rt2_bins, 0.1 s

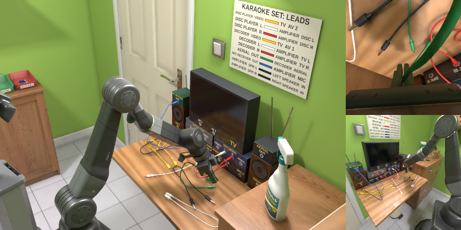R 563 -254 874, 23 -36 -90, 84 54 0, 4. Base. Camera -393 -850 1822, 66 57 -49, 65 -76 -1

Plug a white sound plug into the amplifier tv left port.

0 125 121 134 127 127 128 242 128 128 128
